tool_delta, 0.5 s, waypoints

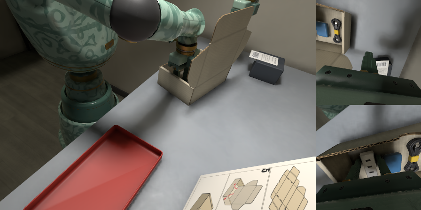R 130 420 579, 4 100 -5, 72 0 69, 44. L 347 283 751, 5 100 -5, 72 0 69, 0. Base. Camera 1263, 7 69 72, 99 -10 0

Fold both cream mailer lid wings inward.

R493500398498498500460 L500500500500500500501 B500500500
